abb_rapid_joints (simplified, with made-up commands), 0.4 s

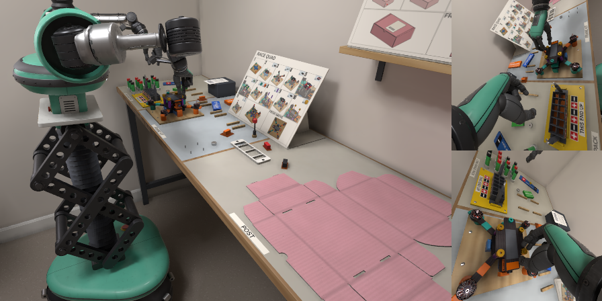R joints 101 27 -109 109 71 -39 30, 419 76 93, 1 0 -100, 46 89 1, 21, tips 15 29 124, 24 65 126, 6 65 125, -10 41 66, -21 39 60. L joints 72 102 -67 118 117 -58 -40, 384 354 185, 1 0 -100, -64 77 -1, 21, tips 15 -22 125, 15 -72 125, 6 -44 75, -10 -40 66, -21 -39 60. Torso joints 292. Base. Camera 2 -1163 494, 40 79 -47, 89 -46 -1
T_ROB_R: MoveAbsJ [100.6,27.2,-108.7,109.2,71.2,-39.1,29.7], v10, fine, tool0;
T_ROB_R: g_MoveTo 20.8;
T_ROB_R: Set_thumb [14.8,28.8,124.4];
T_ROB_R: Set_index [23.7,64.6,125.8];
T_ROB_R: Set_middle [6.1,64.6,125.5];
T_ROB_R: Set_ring [-9.7,40.5,65.7];
T_ROB_R: Set_little [-21.4,38.6,59.7];
T_ROB_L: MoveAbsJ [71.7,101.8,-67.0,118.1,117.4,-58.2,-40.4], v10, fine, tool0;
T_ROB_L: g_MoveTo 21.3;
T_ROB_L: Set_thumb [15.4,-21.6,124.7];
T_ROB_L: Set_index [14.9,-72.1,125.3];
T_ROB_L: Set_middle [6.2,-43.6,74.6];
T_ROB_L: Set_ring [-10.0,-40.0,66.0];
T_ROB_L: Set_little [-21.1,-38.9,59.7];
Set_torso [291.6];
Set_base [0.0,0.0,0.0];

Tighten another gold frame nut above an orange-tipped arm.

T_ROB_R: MoveAbsJ [92.8,26.6,-100.3,98.0,102.3,-44.5,-26.3], v150, fine, tool0;
T_ROB_R: g_MoveTo 20.6;
T_ROB_R: Set_thumb [14.8,28.3,124.4];
T_ROB_R: Set_index [23.6,64.7,125.8];
T_ROB_R: Set_middle [5.9,64.2,125.9];
T_ROB_R: Set_little [-21.2,38.7,59.8];
T_ROB_L: MoveAbsJ [71.6,101.8,-67.2,118.1,117.3,-58.0,-40.5], v10, fine, tool0;
T_ROB_L: g_MoveTo 20.7;
T_ROB_L: Set_thumb [15.5,-21.6,124.8];
T_ROB_L: Set_index [15.1,-71.9,125.3];
T_ROB_L: Set_middle [5.4,-43.8,75.2];
T_ROB_L: Set_ring [-10.1,-40.1,66.5];
T_ROB_L: Set_little [-20.8,-38.9,59.7];
Set_torso [293.0];
Set_base [0.1,0.0,0.0];
